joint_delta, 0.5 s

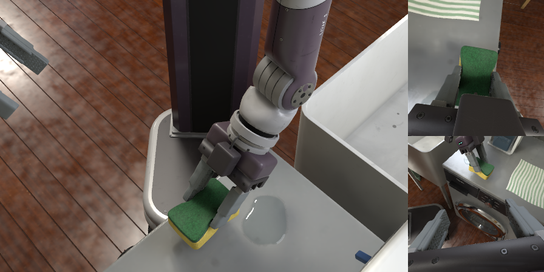R joints 39 55 -9 121 61 55 -5, 399 -254 214, 24 73 -64, 96 -11 25, 94. L joints -15 50 42 80 -39 -30 9, 497 -1 63, 41 -43 -80, -72 -69 0, 49. Torso joints 870. Camera 834 3 724, -57 -2 -82, -3 100 0

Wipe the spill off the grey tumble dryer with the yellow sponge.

R500501500499500500501500 L524486595516662421402498
